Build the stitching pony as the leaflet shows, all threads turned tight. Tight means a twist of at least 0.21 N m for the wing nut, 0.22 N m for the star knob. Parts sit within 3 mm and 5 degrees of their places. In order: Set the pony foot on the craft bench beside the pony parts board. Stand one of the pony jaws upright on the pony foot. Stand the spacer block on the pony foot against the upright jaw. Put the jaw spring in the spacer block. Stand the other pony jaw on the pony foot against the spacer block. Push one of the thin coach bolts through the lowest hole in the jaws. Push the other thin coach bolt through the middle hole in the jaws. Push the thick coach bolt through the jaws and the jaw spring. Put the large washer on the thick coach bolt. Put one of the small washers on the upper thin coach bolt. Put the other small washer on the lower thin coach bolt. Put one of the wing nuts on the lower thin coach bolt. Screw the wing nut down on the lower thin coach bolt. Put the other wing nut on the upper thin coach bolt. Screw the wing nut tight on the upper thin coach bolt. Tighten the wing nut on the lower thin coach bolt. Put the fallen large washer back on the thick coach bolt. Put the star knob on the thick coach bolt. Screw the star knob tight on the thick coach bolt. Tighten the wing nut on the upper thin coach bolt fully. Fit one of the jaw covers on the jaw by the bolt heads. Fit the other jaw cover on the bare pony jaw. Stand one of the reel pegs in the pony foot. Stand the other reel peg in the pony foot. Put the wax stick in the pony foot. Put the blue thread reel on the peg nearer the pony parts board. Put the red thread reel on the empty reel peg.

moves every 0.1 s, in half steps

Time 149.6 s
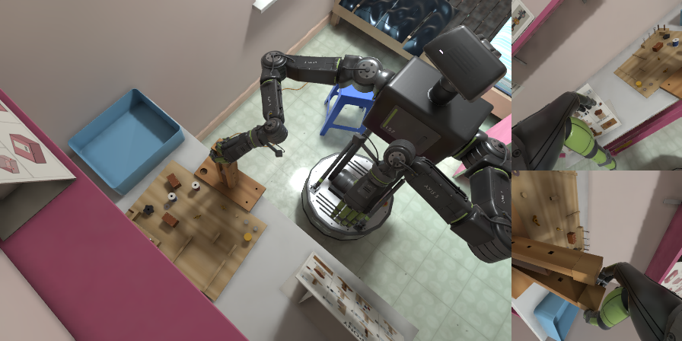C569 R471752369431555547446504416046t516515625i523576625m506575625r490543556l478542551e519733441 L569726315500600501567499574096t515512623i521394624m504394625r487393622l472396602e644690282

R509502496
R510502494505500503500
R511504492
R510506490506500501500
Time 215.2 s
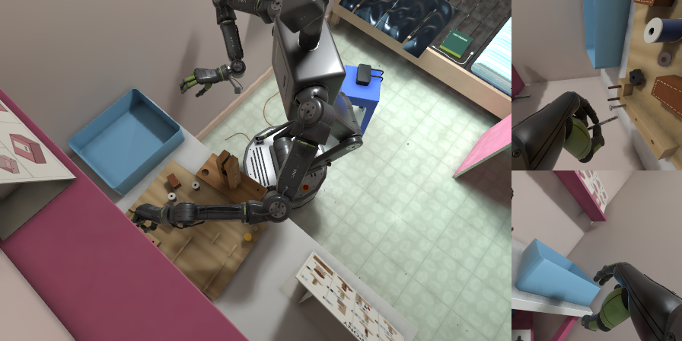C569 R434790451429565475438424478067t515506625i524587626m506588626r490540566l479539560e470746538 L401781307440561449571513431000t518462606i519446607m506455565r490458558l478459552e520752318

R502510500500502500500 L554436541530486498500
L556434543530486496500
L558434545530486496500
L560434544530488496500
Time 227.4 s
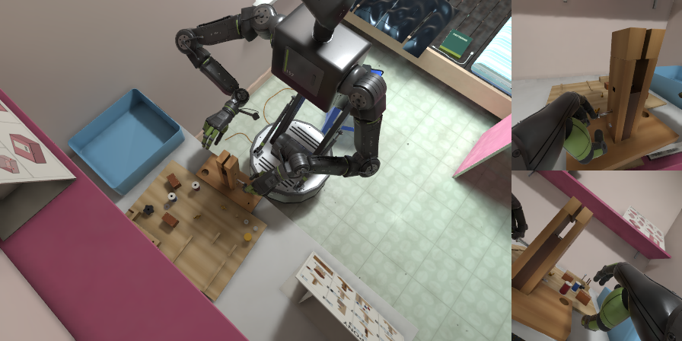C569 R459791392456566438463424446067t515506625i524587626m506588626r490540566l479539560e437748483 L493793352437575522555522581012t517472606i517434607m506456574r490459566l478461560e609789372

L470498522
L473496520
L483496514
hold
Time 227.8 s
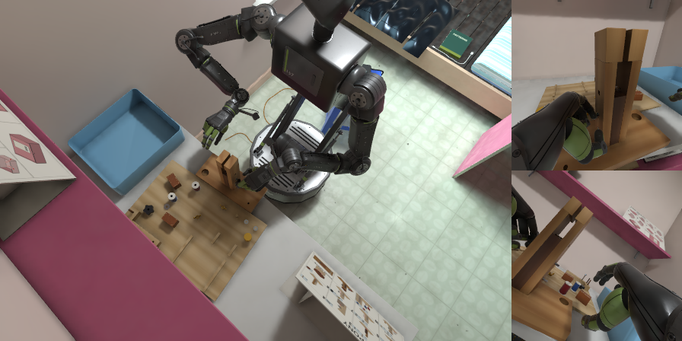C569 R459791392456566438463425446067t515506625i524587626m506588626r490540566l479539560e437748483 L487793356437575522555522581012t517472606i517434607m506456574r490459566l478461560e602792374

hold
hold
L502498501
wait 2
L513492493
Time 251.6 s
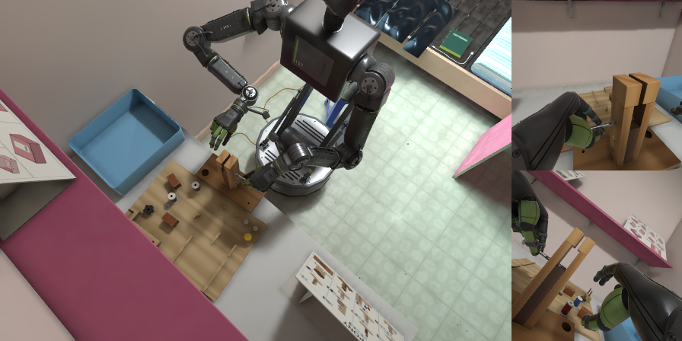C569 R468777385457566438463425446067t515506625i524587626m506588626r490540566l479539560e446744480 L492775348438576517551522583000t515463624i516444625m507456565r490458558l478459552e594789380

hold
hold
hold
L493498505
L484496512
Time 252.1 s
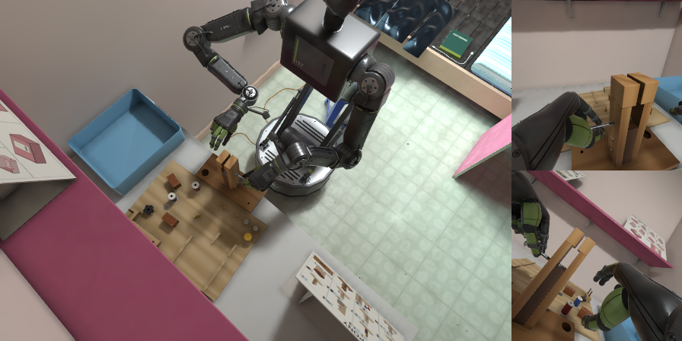C569 R468777385457566438463425446067t515506625i524587626m506588626r490540566l479539560e446744480 L491775349438576517550522583000t515463624i516444625m507456565r490458558l478459552e594789380

L481496515
L483498514
L491498509
hold
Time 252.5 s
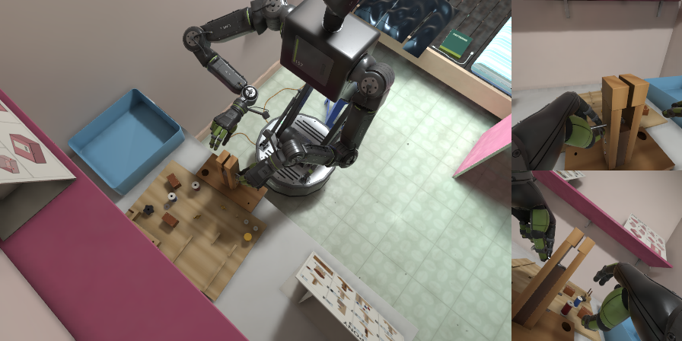C569 R468777385457566438463425446067t515506625i524587626m506588626r490540566l479539560e446744480 L488775352438576517551522583000t515463624i516444625m507456565r490458558l478459552e590789381

hold
hold
hold
Lt501494498i501504499
Lt500498500i500501500
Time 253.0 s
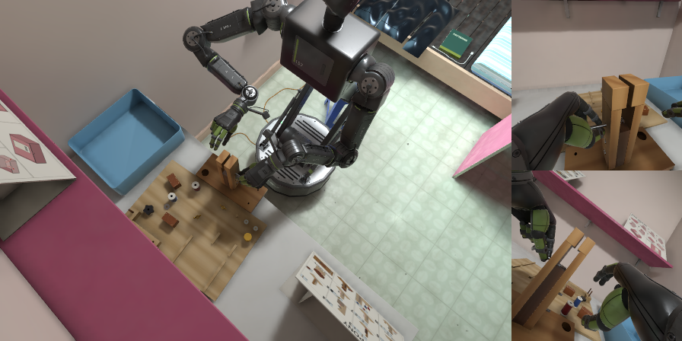C569 R468777385457566438463425446067t515506625i524587626m506588626r490540566l479539560e446744480 L488775352438576517551522583000t515462624i516444626m507456565r490458558l478459552e590789381

L502498501t500501500i500499500
Lt500504500i500497499
Lt500505500i499495500
Lt500512500i499488500m500501503r500500503l500501502
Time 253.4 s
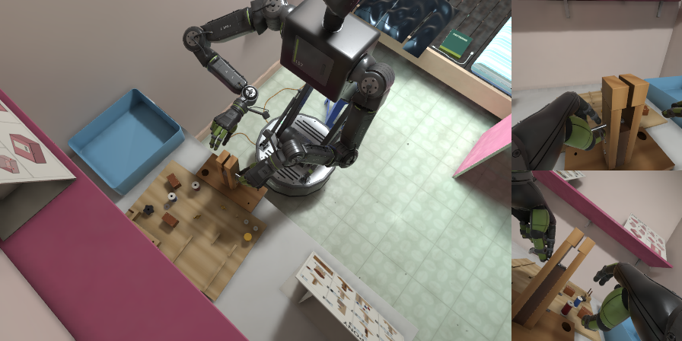C569 R468777385457566438463425446067t515506625i524587626m506588626r490540566l479539560e446744480 L488775352438576517551522583004t515467624i516440625m507456565r490458558l478459552e590789381

Lt500509500i499491500m500501505r500500504l501503503
Lt500506500r500501503l500501503
Lr500500502
Lm500500502r500500502l500500502
L504496500m500500502
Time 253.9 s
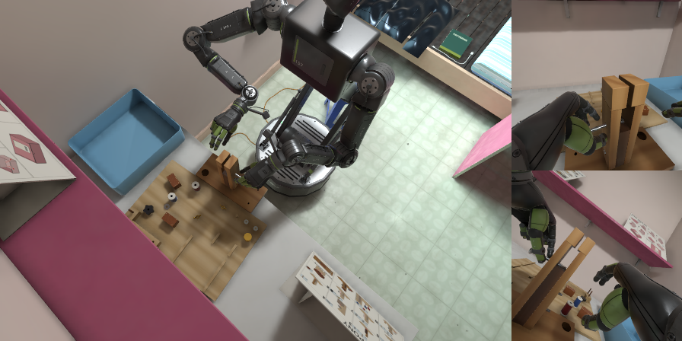C569 R468777385457566438463425446067t515506625i524587626m506588626r490540566l479539560e446744480 L488775352438576517551522583015t515475624i515432625m507457570r490459562l478460556e590789381

L519488494m500500502r499500502
L536480483m500500502r499500502l500500502
L553484470m500500502
L561494467m500500502r500500502
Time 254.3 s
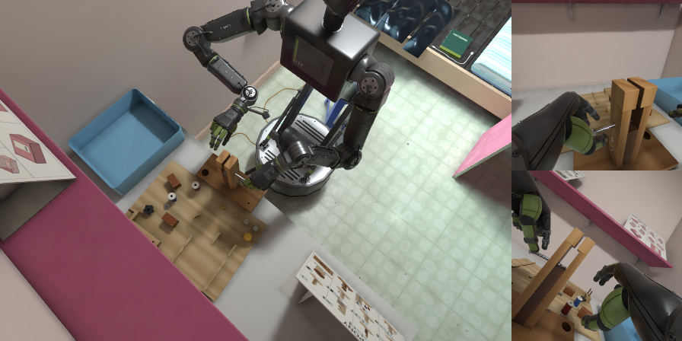C569 R468777385457566438463425446067t515506625i524587626m506588626r490540566l479539560e446744480 L494772348438576517550523583015t515475624i515432625m507457572r490459564l478461558e595789379

L550514488501506503500r500501501l501500501
L527528517504512505500l501500501
L502522526503510504500r500501501
L483506523
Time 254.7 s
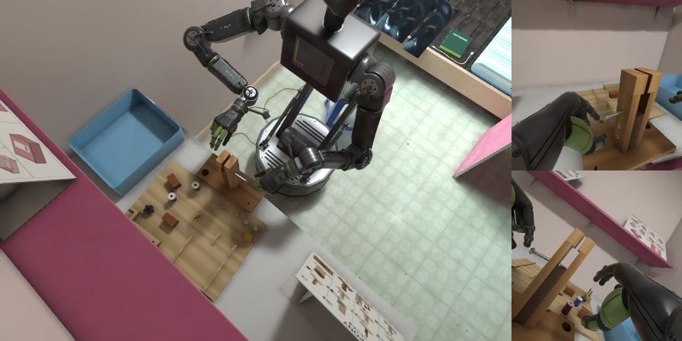C569 R468777385457566438463425446067t515506625i524587626m506588626r490540566l479539560e446744480 L501776349437574522554523581015t515475624i515432625m507457574r490459566l479461559e604790380

L476498519
L478494515
L488496509
hold
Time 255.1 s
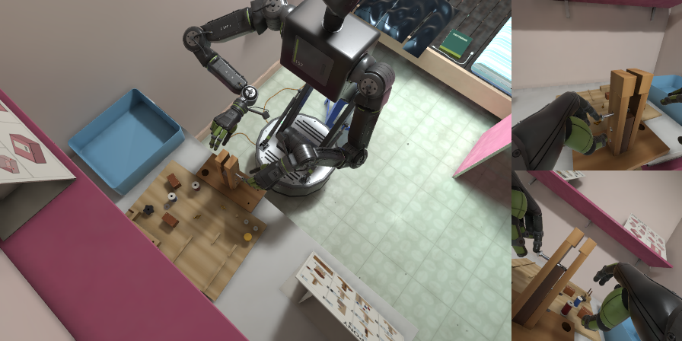C569 R468777385457566438463425446067t515506625i524587626m506588626r490540566l479539560e446744480 L496776352437575522555523581015t515475624i515432625m507457574r490460566l479461559e600790381

hold
hold
hold
L490498510
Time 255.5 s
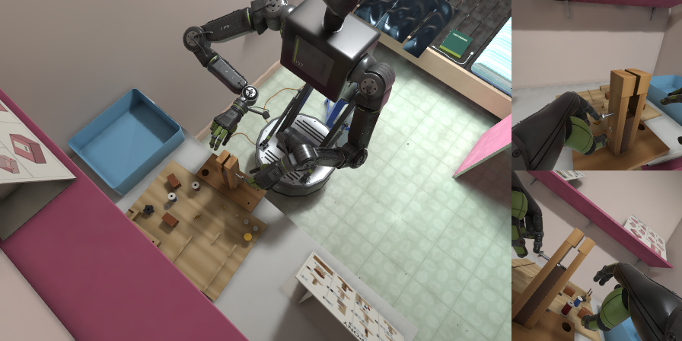C569 R468777385457566438463425446067t515506625i524587626m506588626r490540566l479539560e446744480 L496776352437575522555523581015t515475624i515432625m507457574r490460566l479461559e600790381

L476498519502500501500
L472498521
L479498518
L490498510
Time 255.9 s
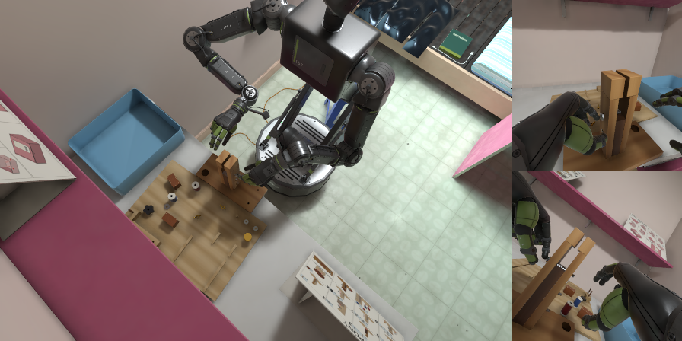C569 R468777385457566438463425446067t515506625i524587626m506588626r490540566l479539560e446744480 L491776355437574522555522581015t515475624i515432625m507457574r490460566l479461559e595791383

L497498505
hold
hold
hold
L502496501497500501500
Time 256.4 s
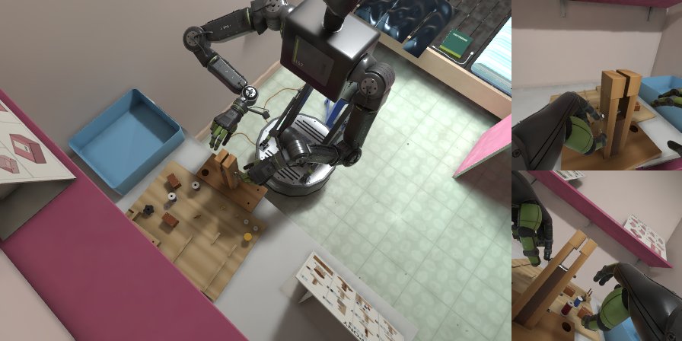C569 R468777385457566438463425446067t515506625i524587626m506588626r490540566l479539560e446744480 L490776356437574522555522581015t515475624i515432625m507457574r490460566l479461559e594791383

L501494503493498501500
L501496503488498505500
L501500503484500509500
L503504504483502511500
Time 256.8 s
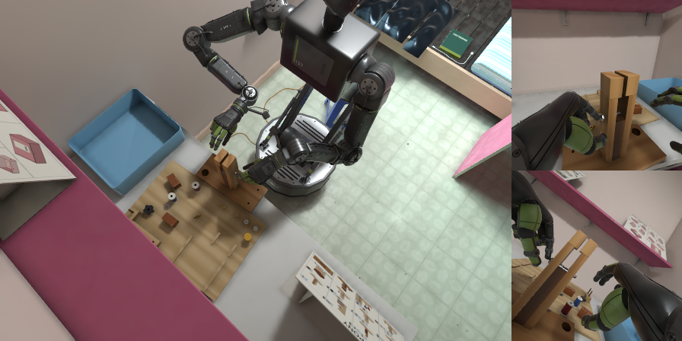C569 R468777385457566438463425446067t515506625i524587626m506588626r490540566l479539560e446744480 L490776356434574516553531579015t515475624i515432625m507457574r490460566l479461559e596792385

L503504504482500513500
L504504502479500514500
L501502503479500514500
L502504501481500515500
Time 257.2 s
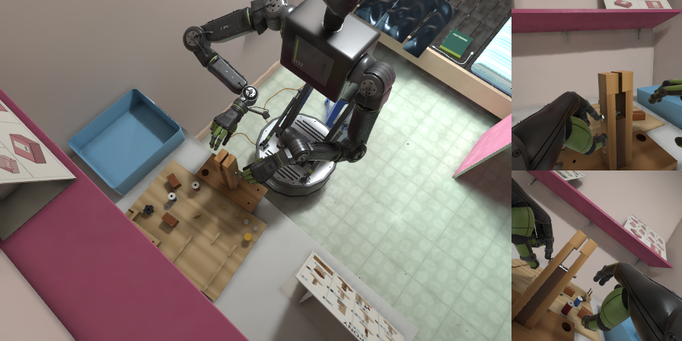C569 R468777385457566438463425446067t515506625i524587626m506588626r490540566l479539560e446744480 L490777356428569505550547573015t515475624i515432625m507457574r490460566l479461559e601794390

L502504501481500515500
L502504501482500513500
L501504503482500513500
L501504503481502515500
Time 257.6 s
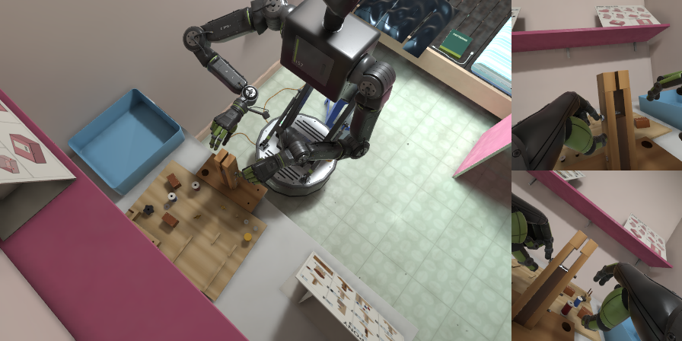C569 R468777385457566438463425446067t515506625i524587626m506588626r490540566l479539560e446744480 L490778355421561496544561565015t515475624i515432625m507457574r490460566l479461559e605795394

L504504502481502515500
L503504499480500512500
L502504501482500513500
L502504501484500512500
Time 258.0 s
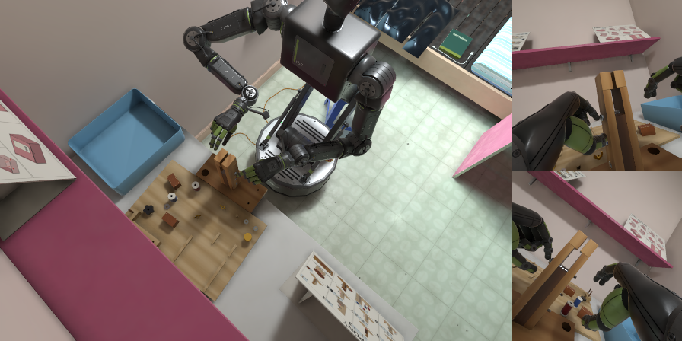C569 R468777385457566438463425446067t515506625i524587626m506588626r490540566l479539560e446744480 L490779355416552488538574555015t515475624i515432625m507457574r490460566l479461559e608796398

L502504501488500509500
L500498500500500500500
L500492500512500491500
L500490500518500487500
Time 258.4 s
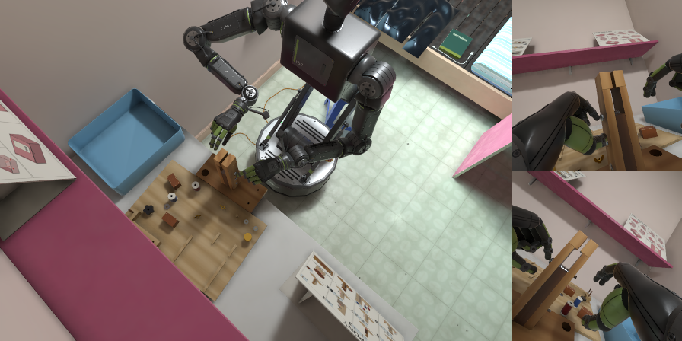C569 R468777385457566438463425446067t515506625i524587626m506588626r490540566l479539560e446744480 L490779355415552488538575555015t515475624i515432625m507457574r490460566l479461559e608796398

L500492500520500488500
L500492500520500488500
L503492499519500485500
L501490498519500485500
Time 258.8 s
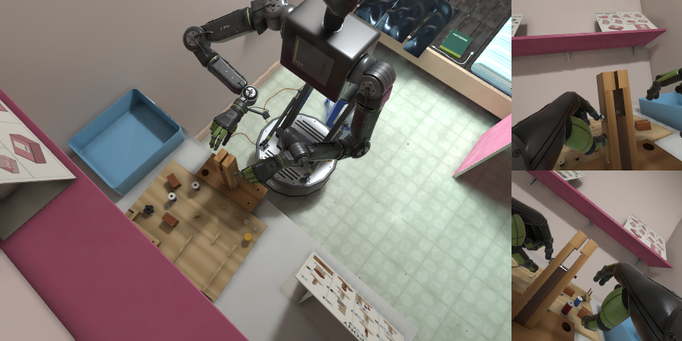C569 R468777385457566438463425446067t515506625i524587626m506588626r490540566l479539560e446744480 L490778355421561496544562565015t515475624i515432625m507457574r490460566l479461559e605795393

L500492500518498487500
L500492500518498487500
L500492500519500485500
L501492498521500486500
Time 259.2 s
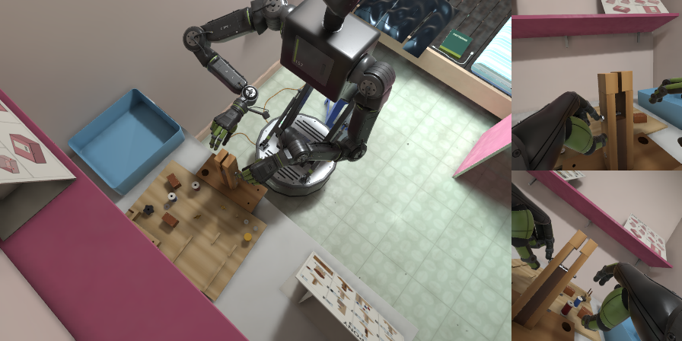C569 R468777385457566438463425446067t515506625i524587626m506588626r490540566l479539560e446744480 L490777355427569505550547573015t515475624i515432625m507457574r490460566l479461559e601794389

L501492498520500488500
L500492500518500487500
L500492500518500487500
L498492499518500487500
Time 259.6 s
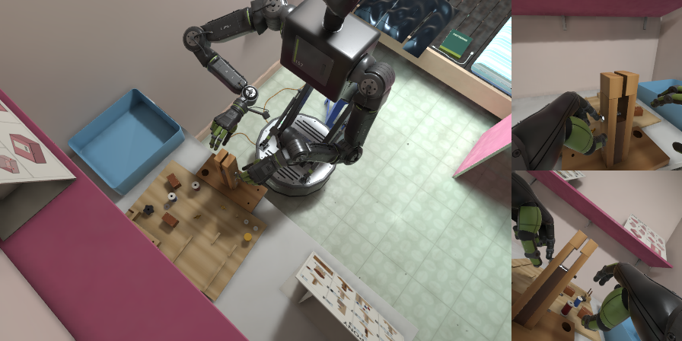C569 R468777385457566438463425446067t515506625i524587626m506588626r490540566l479539560e446744480 L489776355434573516553531579015t515475624i515432625m507457574r490460566l479461559e595792385

L499492497519500485500
L501492498519500485500
L501494498518500487500
L500494500520500488500e477482476
